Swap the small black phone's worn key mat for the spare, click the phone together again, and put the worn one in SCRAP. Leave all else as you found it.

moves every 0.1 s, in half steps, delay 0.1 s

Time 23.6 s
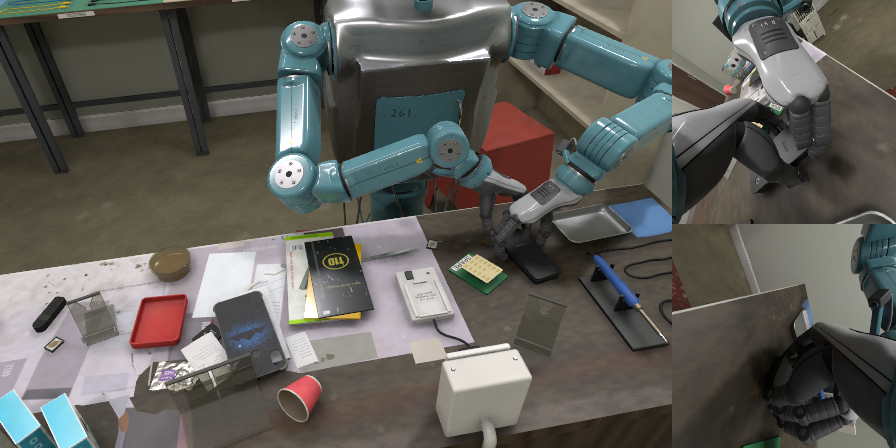C540 R573659430517588455594499533033t515513624i515578625m506544574e475635444 L576659423498600499594502533070t515496625i521411625m504411625e653612477

Rt501518498i502481497m500500498
Rt503536491i505463489m500500497
Rt505549482i507453480
R500498500m500500497
R500496500t505550480i506453478m500500497 Lt500500501
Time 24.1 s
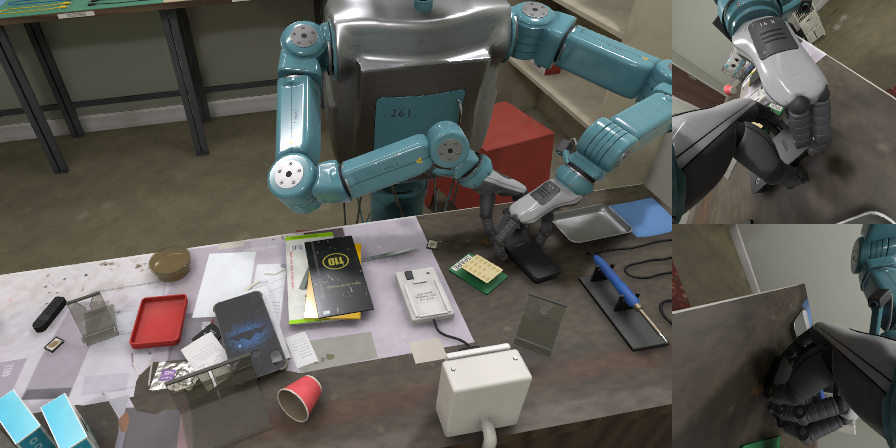C540 R573659430517588455594499533029t515516624i516575626m506544572e475635444 L576659423498600499594502533070t515496624i521411625m504411625e653612477

R501494498m500500497
Rm500500497
hold
Rt505547481i508450477m500500497
hold
Rm500500497 Lt500497500i500506501m500505500
hold
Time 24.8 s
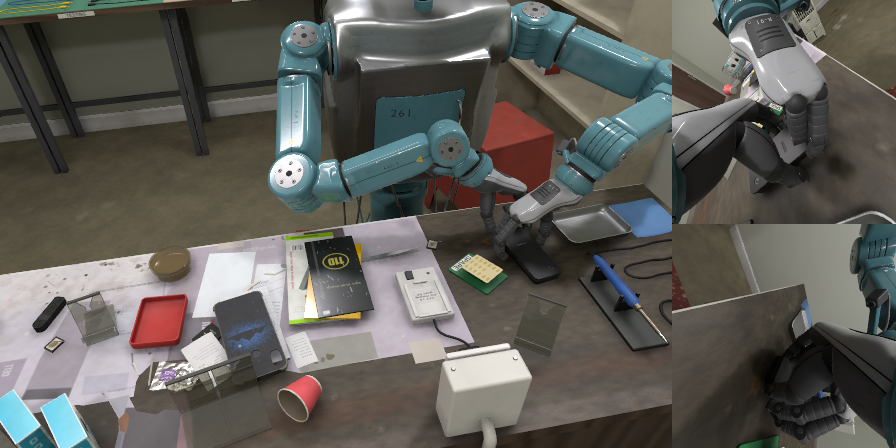C540 R573658430517588455594499533028t515518624i515577625m507544566e475634443 L576659423498600499594502533070t515496625i521411625m504411625e653612477

Li500506500m500505500
Rm500501498 Lt500497500i500504500m500505500
Lt500497500i500504500m500505500
Lt500497500i500505500m500505500
Lt500496500i500505500m500505500
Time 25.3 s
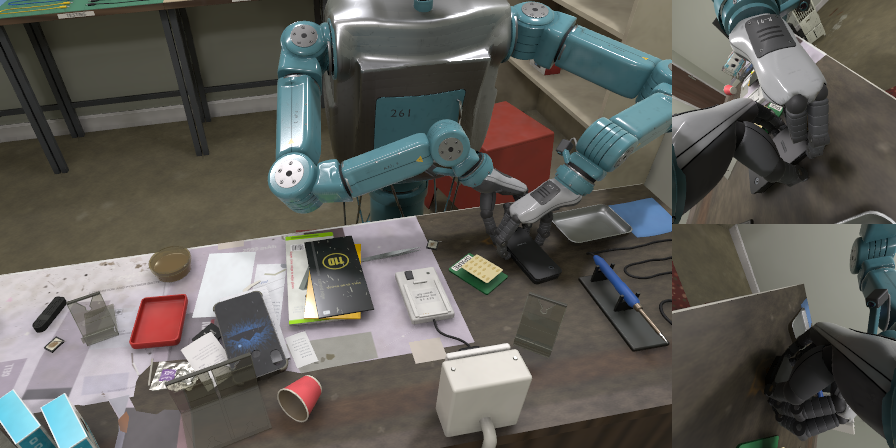C540 R573658430517588455594499533028t515518624i515577625m507545563e475634443 L576659423498600499594502533059t516493625i521419626m504418625e653612477

Li500499500m500501500
Lt500496500i500499500m500499500
Lt500496500
Lt500495500
hold
Lt500495500
hold
Lt500495500
